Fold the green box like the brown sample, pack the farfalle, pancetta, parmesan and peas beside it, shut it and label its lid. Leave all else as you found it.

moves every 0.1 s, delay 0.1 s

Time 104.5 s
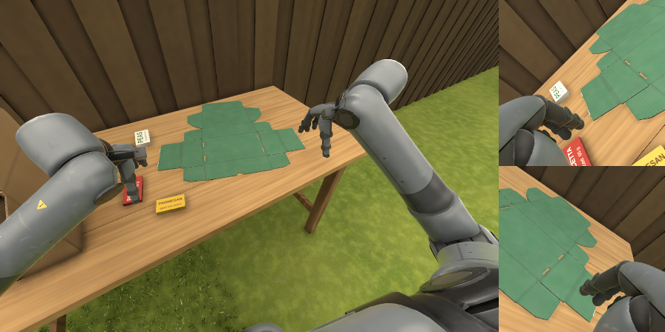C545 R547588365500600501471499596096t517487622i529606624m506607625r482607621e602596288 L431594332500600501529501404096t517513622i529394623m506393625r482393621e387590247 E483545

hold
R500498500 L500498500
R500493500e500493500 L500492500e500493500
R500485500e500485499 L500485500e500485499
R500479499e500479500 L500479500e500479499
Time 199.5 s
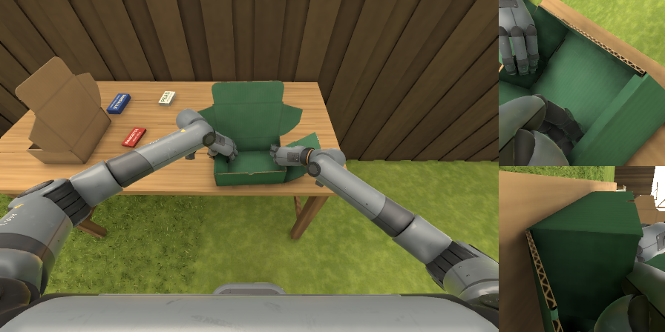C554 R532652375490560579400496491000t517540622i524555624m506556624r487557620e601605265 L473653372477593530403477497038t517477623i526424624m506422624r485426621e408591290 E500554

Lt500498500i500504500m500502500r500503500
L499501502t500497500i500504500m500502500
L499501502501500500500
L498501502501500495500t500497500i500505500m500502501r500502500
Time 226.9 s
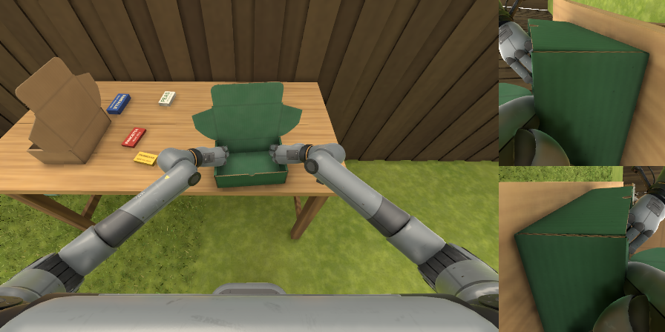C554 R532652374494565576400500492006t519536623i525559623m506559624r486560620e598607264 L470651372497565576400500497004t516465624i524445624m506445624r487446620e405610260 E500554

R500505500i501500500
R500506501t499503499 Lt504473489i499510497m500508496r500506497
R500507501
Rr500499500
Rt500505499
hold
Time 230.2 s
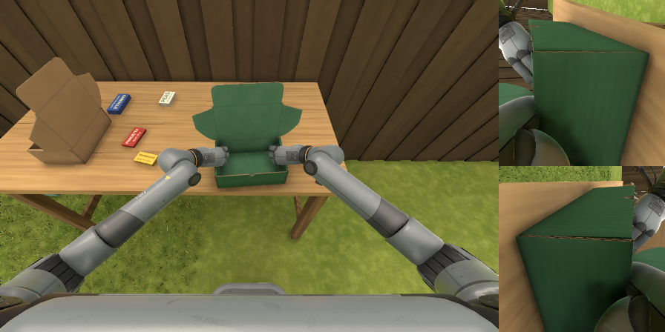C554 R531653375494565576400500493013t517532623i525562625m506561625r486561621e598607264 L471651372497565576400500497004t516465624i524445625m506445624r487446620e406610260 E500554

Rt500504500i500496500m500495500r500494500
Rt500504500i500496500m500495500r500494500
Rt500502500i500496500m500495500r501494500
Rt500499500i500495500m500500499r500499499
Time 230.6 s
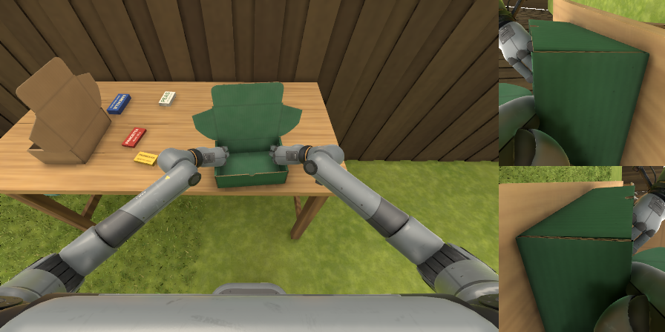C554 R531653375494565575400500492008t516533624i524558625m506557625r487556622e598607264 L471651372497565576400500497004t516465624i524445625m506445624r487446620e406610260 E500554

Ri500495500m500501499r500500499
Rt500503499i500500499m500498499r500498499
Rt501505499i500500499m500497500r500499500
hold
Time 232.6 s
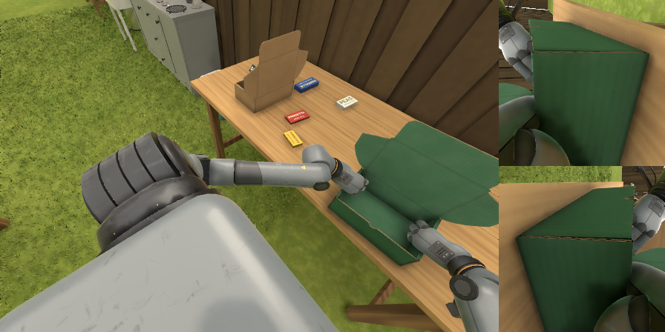C554 R637653282561565545441500580007t516533623i524557625m506556625r487557621e579607167 L603651332563565542444500583004t516465624i524445625m506445624r487446621e474610328 E558554

hold
hold
hold
hold
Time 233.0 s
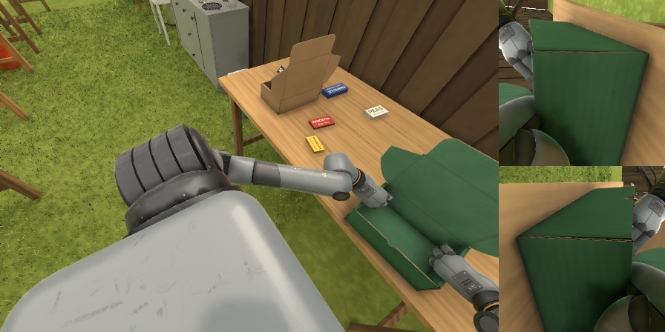C554 R639653277562565543443500582007t516533623i524557625m506556625r487557621e577607165 L607651329564565540447500585004t516465624i524445625m506445624r487446621e477610329 E560554

hold
E498500
E483500
E457500
E423499
E392498
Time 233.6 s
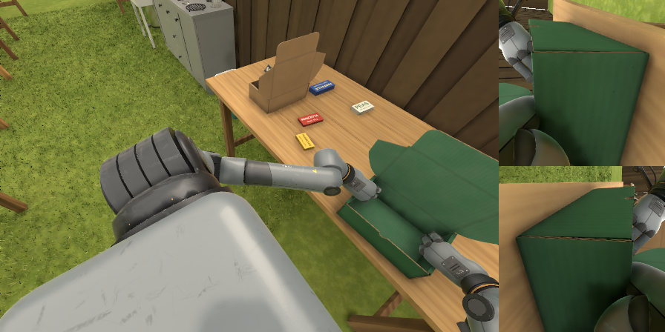C554 R631653297555565552432500573007t516533623i524557625m506556625r487557621e586607177 L591651343557565549435500576004t516465624i524445625m506445624r487446621e463610324 E552554

E369498
E359498
E363498
E379498
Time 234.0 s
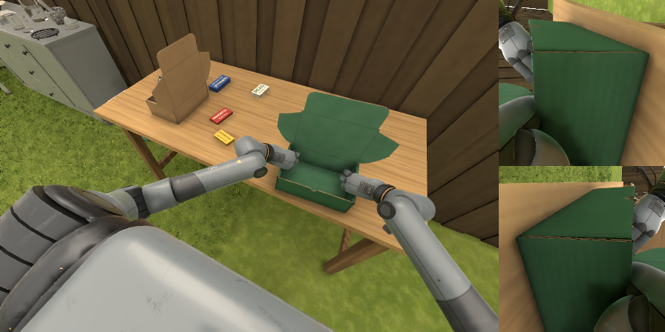C553 R566653362513565575402500517007t516533623i524557625m506556625r487557621e603608239 L507652375516565574402500522004t516465624i524445625m506445624r487446621e416611283 E515554

E407498
E442499
hold
hold
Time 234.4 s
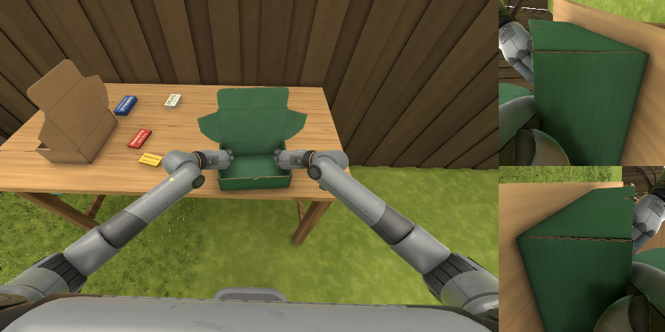C553 R531653374494565575400500492007t516533623i524557625m506556625r487557621e598608264 L471652372497565576400500496004t516465624i524445625m506445624r487446621e406611260 E500553

hold
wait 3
R502504502 L500503501
R502500502t501509498i500495498m500496498r500498499 L500499501
R502491502t502517495i499491496m500493497r500497499 L500491502
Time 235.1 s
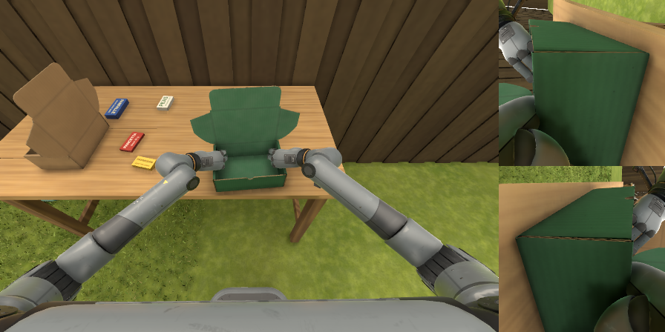C553 R530653374493566575400500491006t517534623i524556625m506556625r487557621e598607265 L469651371496566575400500495004t516465624i524445625m506445625r487445621e405610258 E499553

R501481501t503525490i499486494m500490495r500496498 L500481501
R501476500t503525490 L500475500
R501475499 L500475500e497498500
R500476500r500497499 L500475501e498498501
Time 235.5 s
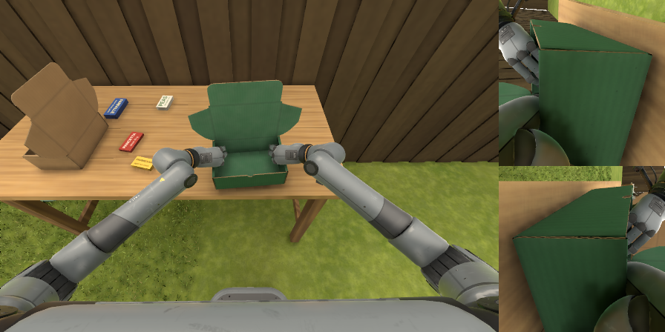C553 R530643374493564576400500491004t516535623i524555624m506556625r487556621e600606265 L469642371496565576400500496004t516465624i524444625m506445625r487445621e403609258 E499553

R500478501 L499478500
R500486501 L499486500
hold
hold
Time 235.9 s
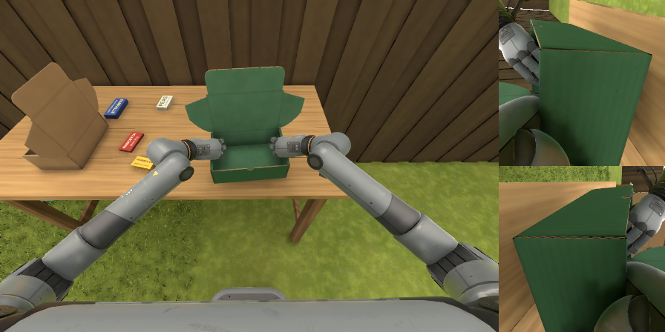C553 R530637374493564576400500491004t516535623i524555624m506556625r487556621e601605265 L469636371496564576400500496004t516465624i524444625m506445625r487445621e402608259 E499553

hold
Lt505473489m500509495 B501500503
L500500500 B506500512
B512500526
R499501501 B518501541
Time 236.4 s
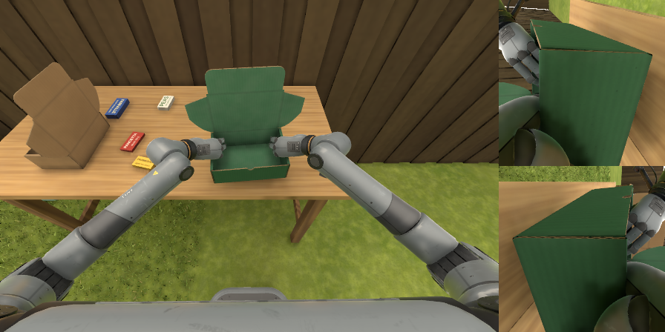C553 R530637375493564576400500491004t516535623i524555624m506556625r487556621e600605268 L469636372496564577400499496004t517465624i524444625m506445624r487445621e402608259 E499553

L497502502 B523501553
R498501501 B527502561
B530502567
R499500500 B533502572
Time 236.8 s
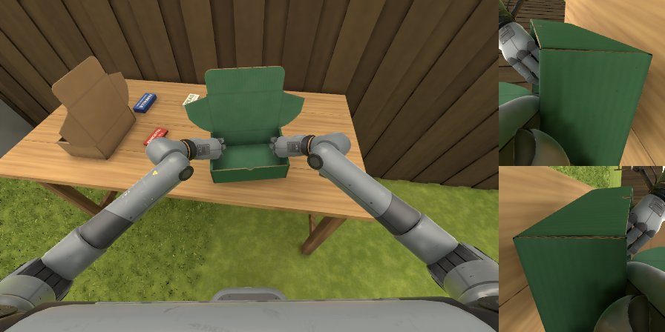C553 R530638374493564576400500491004t516535623i524555624m506556625r487556621e599605269 L469636371496564576400499496004t517465624i524444625m506445624r487445621e401608258 E499553

Rm500489494 B534502574
L499501500 B534503576
B533503574
B532502568
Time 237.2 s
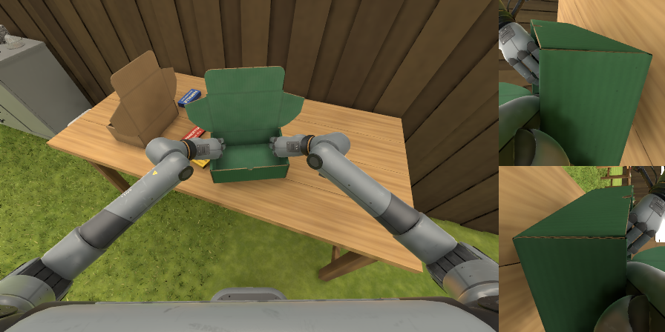C553 R529638374493564576400500491004t516535623i524555624m506556624r487556621e600605265 L468636371496564576400499496004t517465624i524444625m506445624r487445621e402608258 E499553

B528502558
B524501551
R502499499 B518501541
L501498499 B513501528
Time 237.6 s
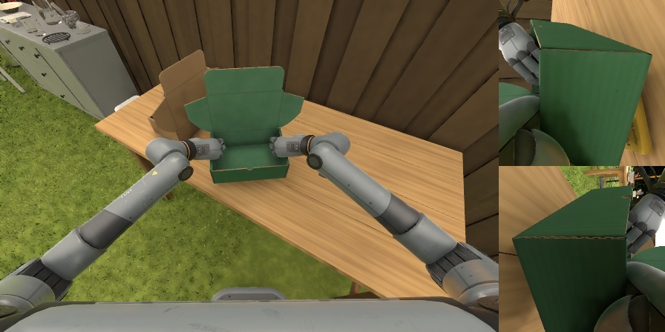C553 R529638374493565576400500491004t516535623i524555624m506556624r487556621e600605265 L468637371497565576400500496004t517465624i524444625m506445624r487445621e402608258 E499553

B507501515
R503499498 L502499499 B503501501
L502499499 B503500488
B507500476
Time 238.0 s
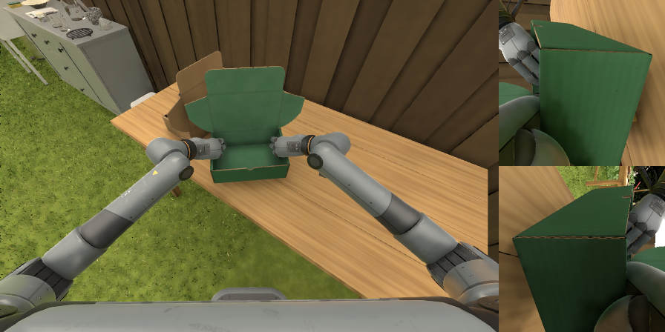C553 R530637374493564576400500491004t516535623i524555624m506556624r487556621e601604265 L469636371497564576400500496004t517465624i524444625m506445624r487445621e403608259 E499553

B512500464
L500501502 B516500454
R502501501 L501501502 B519500443
B521499434
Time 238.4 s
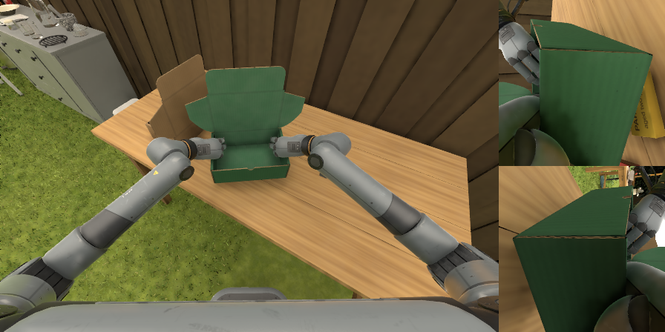C553 R530638374493564576400500491004t516535623i524555624m506556624r487556621e602604264 L469636371497564576400500496004t517465624i524444625m506445624r487445621e404608262 E499553

B523499426
L501499499 B525498422
L501500500 B527498419
B527498417
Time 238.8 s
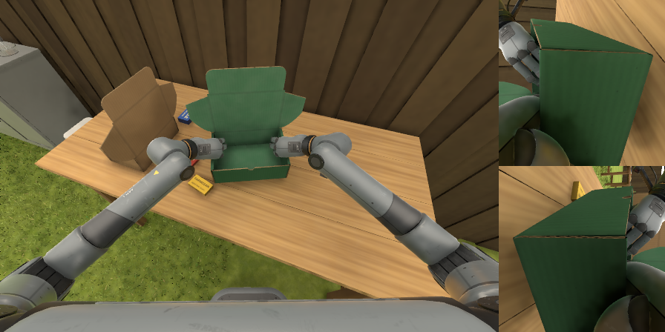C553 R530637374493564576400500491004t516535623i524555624m506555624r487556621e602604263 L470636371497564576400500496004t517465624i524444625m506445624r487445621e404608264 E499553

R501500500 Lt504474489i499511495 B526498419
Rr500498500 B525498422
B524498427
B522498435
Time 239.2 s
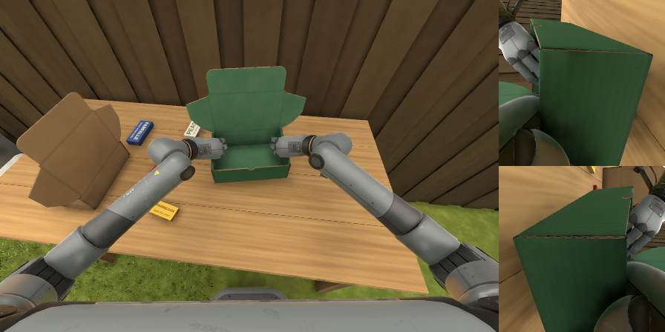C553 R531638374493564576400500491004t516535623i524555624m506555624r487556621e602604263 L470636371497564576400499496004t516465624i524444625m506445624r487445621e404608263 E499553

B519499444
Rm500489494r500497499 L499500499 B516499454
R499499499 L498499498 B512499465
B508499476
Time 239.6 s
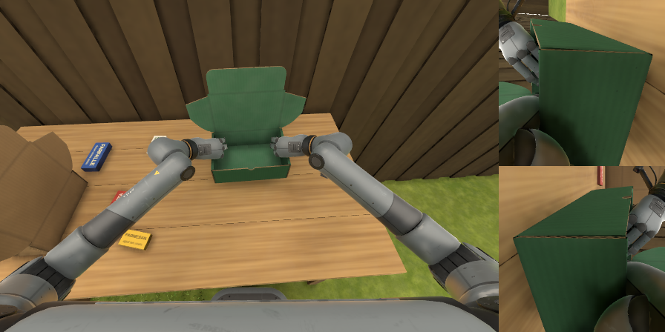C553 R530638374493564576400500491004t516535623i524555624m506555624r487556622e601604264 L469636371496565576400499496004t516465624i524444625m506445624r487445621e403608258 E499553

R499499499 L498499499 B504499490
R498499499
hold
hold
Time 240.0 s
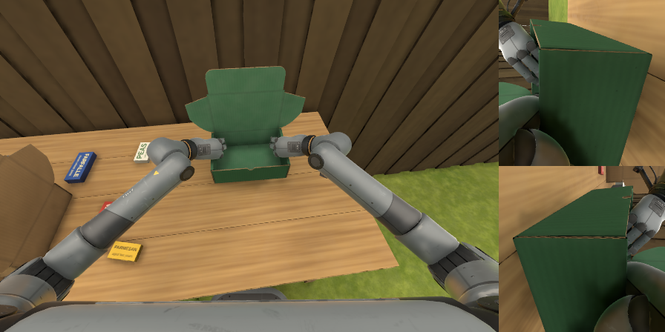C553 R530638374493564576400500491004t516535623i524555624m506555624r487556621e601604265 L469636371496564576400499496004t516465624i524444625m506445624r487445621e402608259 E499553

hold
L500500500
hold
hold
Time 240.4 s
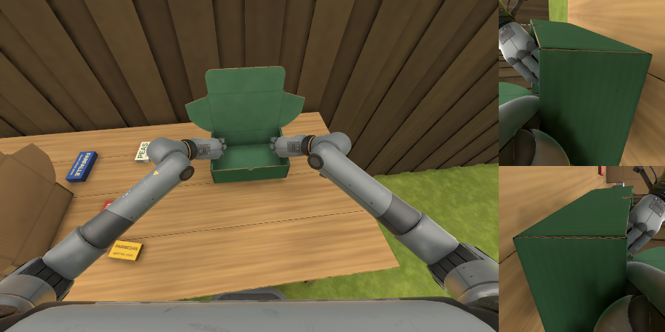C553 R530638374493564576400500491004t516535623i524555624m506555624r487556621e601604265 L469636371496564576400499496004t516465624i524444625m506445624r487445621e402608259 E499553

R499511502500502500500 L499511506500501499500 B500500500
R498522505500504500500 L498522513500503499500
R498527507500505500500 L497527517500504499500
R498526507500505500500 L497526515500504500500
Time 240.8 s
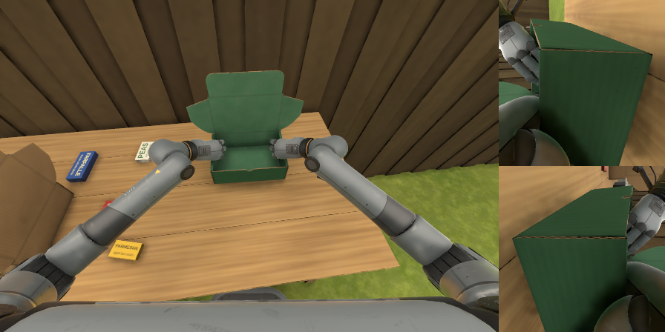C553 R529644376496564576400500495004t516535623i524555624m506555624r487556621e597608265 L469642375499564577400500499004t516465624i524444625m506445624r487445621e402606263 E499553

R499522504 L497521509
R500516501 L498516502
R501508499 L500511499500500499500
L500507499
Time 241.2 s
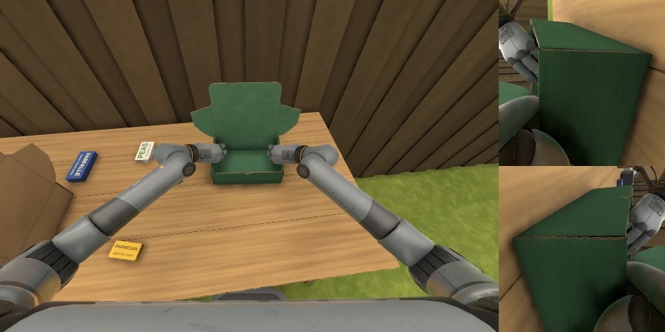C553 R529652377499565576400500498004t516535623i524555624m506555624r487556622e594609265 L468651378501564577400500502004t516465624i524444625m506445624r487445621e403606266 E499553

R501501500 L499506499
hold
L499505498501500500500
hold
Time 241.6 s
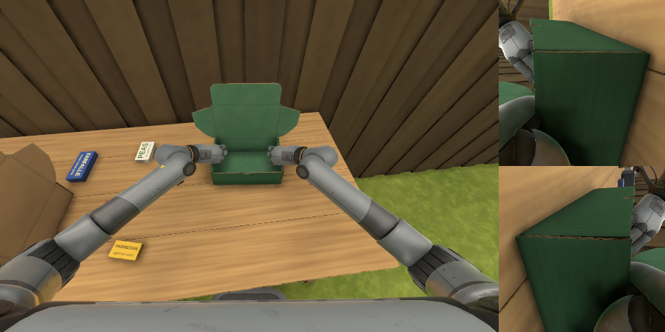C553 R529653377499565576400500498004t516535623i524555624m506555624r487556622e594610265 L468651379502565576400500502004t516465624i524444625m506445624r487445621e403605267 E499553

Rt503519493i499490496m500491495
Rt501506499i500497499m500497499r500499500
Rt500499500i500501500m500501500r500501500
Rt500499500i500501500m500501500r500501500
Rt500498500i500502500m500502500r500502500
Rt500498500i500502500m500502500r500503500
Rm500502499
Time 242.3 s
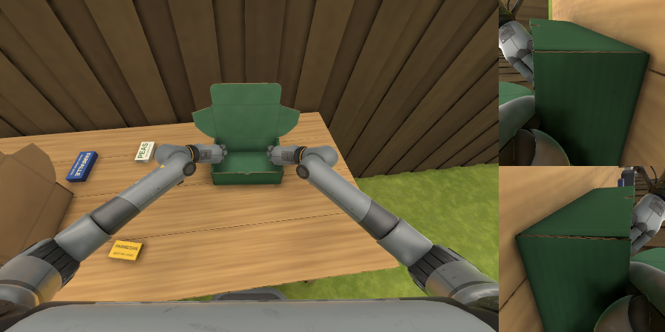C553 R529652377499565576400500498009t517533624i524558625m506558625r486558622e594610265 L468652379502566575400500502004t516465624i524444625m506445624r487445621e403605267 E499553

hold
Ri500501500m500501500r500502500
Rt500498500i500504500m500505501r499505499
Ri500504500m500505500 Lt503474490i500510496m500510495
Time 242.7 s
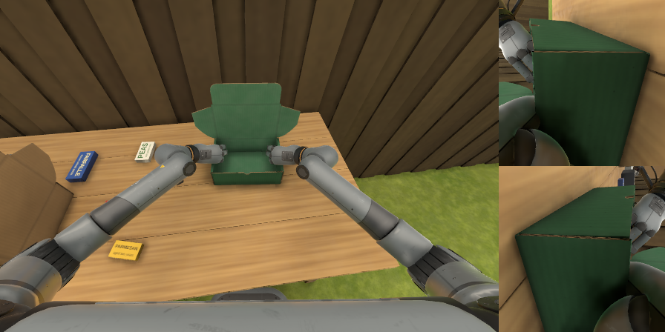C553 R529652377499565576400500499015t517531624i525561625m506562625r486563621e594610265 L468652379502566575400500502004t516465624i524444625m506445624r487445621e403605267 E499553

Rt500498500i500504500
Rm500501500
hold
R500498498t500498500i500503500m500502500r500502500
R500481490t500496500i500504500m500504500r500504500
